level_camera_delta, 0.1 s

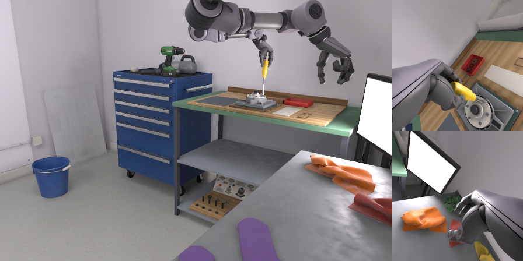R 441 124 1007, 0 100 0, 100 0 -3, 41, tips 15 19 124, 23 75 126, 5 75 125, -11 40 66, -27 38 59. L 395 139 1798, -4 100 3, -84 -2 -55, 19, tips 14 -29 124, 22 -64 125, 5 -62 125, -12 -43 56, -28 -40 50. Base. Camera 1243, 0 29 96, 100 -1 0

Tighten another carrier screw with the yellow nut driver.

R500500500500500500501t500500500i500500500m500501500r500500500l500500500 L501500500502439500485t506464484i498525489m500513494r500500500l500500500 B500500500
